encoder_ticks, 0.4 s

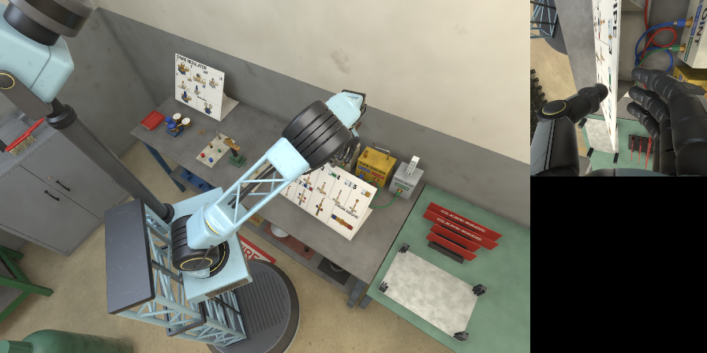R joints 7 47 42 98 -34 62 19, 653 234 298, -18 -11 -98, 85 48 -21, 30, tips 0 -28 176, 30 26 178, 0 25 178, -30 25 178. Torso joints 679. Base. Camera 278 -404 1344, 6 55 -84, 94 -32 -15
2123,2585,2521,3159,1660,2756,2267,30,0,-28,176,30,26,178,0,25,178,-30,25,178,679,0,0,2048

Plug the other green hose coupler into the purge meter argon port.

2124,2576,2497,3266,1597,2589,2335,30,0,-28,176,30,26,178,0,25,178,-30,25,178,680,0,0,2048
